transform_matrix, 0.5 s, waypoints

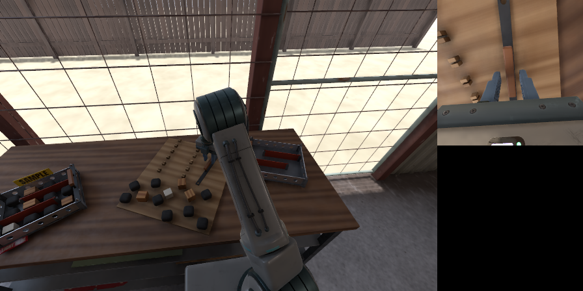R 605 105 922, 0 0 -100, -56 -83 0, 31. Base. Camera 7 139 1565, 73 -10 -68, -13 -99 0
matrix: 0.827 -0.562 -0.003 0.605 -0.562 -0.827 -0.004 0.105 0.000 0.005 -1.000 0.922; gripper: 0.031
base: 0.000 0.000 0.000

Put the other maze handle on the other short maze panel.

matrix: 0.828 -0.561 0.000 0.605 -0.561 -0.828 -0.004 0.105 0.002 0.003 -1.000 0.906
